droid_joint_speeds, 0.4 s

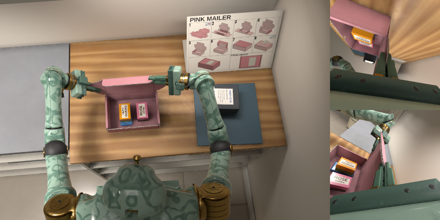R joints 44 18 -15 90 117 -85 101, 561 -70 1095, 21 96 -18, 63 1 78, 2. L joints 55 17 -11 70 116 -131 -15, 579 169 993, 1 -71 -70, 99 8 -7, 2. Torso joints 342. Base. Camera 31 -75 2306, 31 -3 -95, -8 -100 1

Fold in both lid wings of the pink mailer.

[-0.37, -0.36, 0.42, 0.05, -0.06, -0.04, -1.72, 1.00, 0.00, 0.00, 0.00, 0.01, 0.01, 0.00, 0.01, 1.00, -0.002, 0.000, 0.000, 0.000]
